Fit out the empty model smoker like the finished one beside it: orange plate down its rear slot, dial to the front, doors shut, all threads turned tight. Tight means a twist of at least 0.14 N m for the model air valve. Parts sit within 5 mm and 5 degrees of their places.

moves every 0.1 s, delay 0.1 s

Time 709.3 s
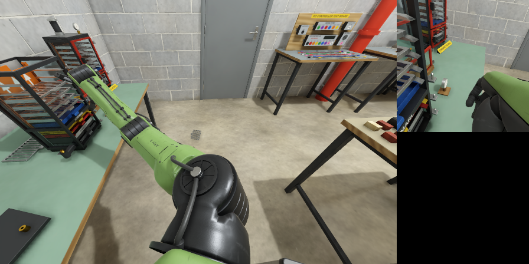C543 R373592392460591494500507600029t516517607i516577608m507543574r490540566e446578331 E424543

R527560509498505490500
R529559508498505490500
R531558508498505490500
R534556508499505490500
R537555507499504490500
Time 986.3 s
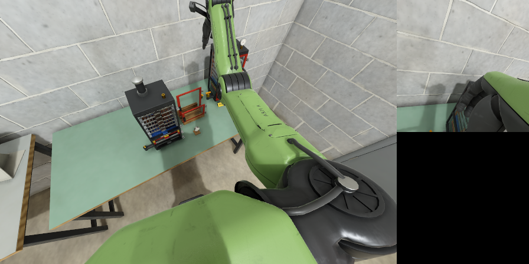C558 R505580424483598510514492599032t515523624i524570625m507570625r490540566e525571332 E481558

B510500499
hold
hold
hold
R499500500
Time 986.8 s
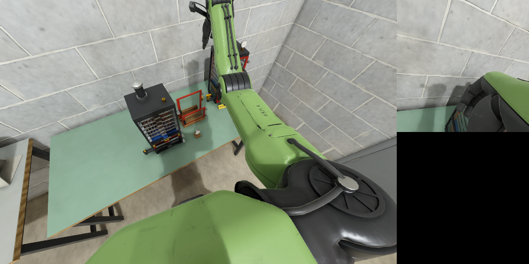C558 R505579424482598510514492599032t515523624i524570625m507570625r490540566e524571333 E481558

hold
hold
hold
hold
R497511499500498499500
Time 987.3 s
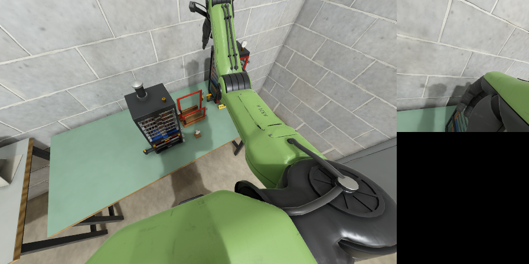C558 R505579424483598510514492599032t515523624i524570625m507570625r490540566e525571333 E481558

R495525499500496497500
R492540497499494495500
R491547496499492494500
R490553493499491494500
R491554491500491494500
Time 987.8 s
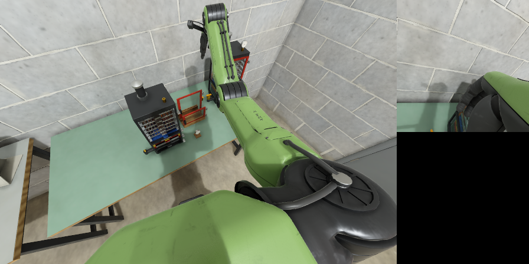C558 R502593423488599508506492600032t515523624i524570625m507570625r490540566e524579330 E481558

R491554489500491494500
R491554488500491494500
R492553486499491495500
R493553483499492495500
R493552481499491495500
